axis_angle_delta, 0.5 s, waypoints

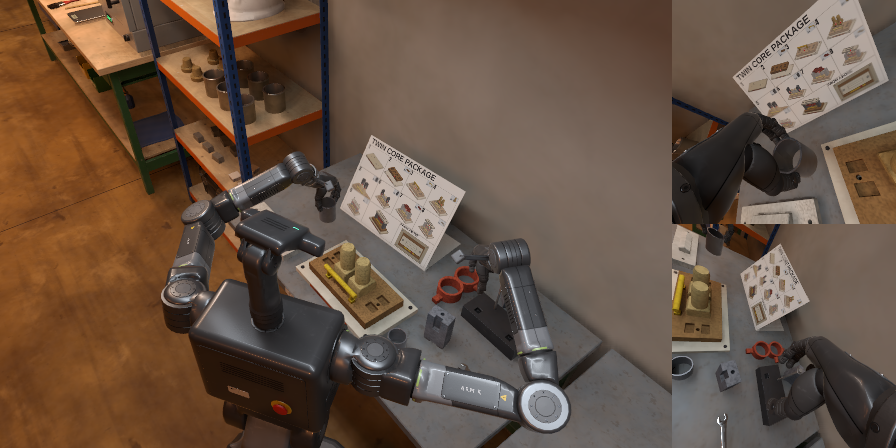R 374 -390 1165, 0 0 -100, 95 31 -1, 56, tips 15 11 125, 24 82 126, 7 82 126, -10 41 66, -21 39 59. L 614 108 1072, 0 0 -100, -94 34 0, 48, tips 15 -14 124, 24 -78 125, 6 -76 125, -10 -42 56, -22 -42 51. Base. Camera -564 -357 2185, 68 25 -69, 34 -94 0

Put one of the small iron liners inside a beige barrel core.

right position: 0.0 0.0 0.0; gripper: 5.7; thumb: 0.0 0.0 0.0; index: 0.0 0.0 0.0; middle: 0.0 0.0 0.0; little: 0.0 0.0 0.0
left position: -9.7 -9.1 4.1; rotation: -0.16 0.42 -0.89 0.2; gripper: 3.4; thumb: 0.1 -1.8 -0.3; index: -0.1 0.9 -0.1; middle: 0.0 1.0 -0.2; ring: -0.1 0.0 0.1; little: 0.1 0.1 0.1
base: 0.0 0.0 0.0
